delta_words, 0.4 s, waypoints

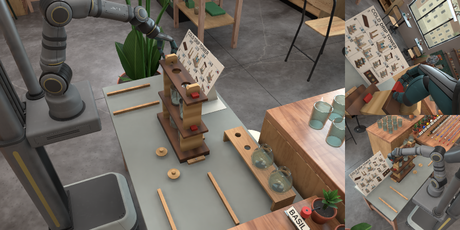R -38 665 1121, 9 97 -21, 94 -1 34, 21, tips 13 23 104, 18 56 105, 4 57 105. Base. Camera 1011, -2 67 74, 100 3 0

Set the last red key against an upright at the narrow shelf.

R right 1 near 2 tipaway 0 close 15t501511497i499493498m500496498 B500500500
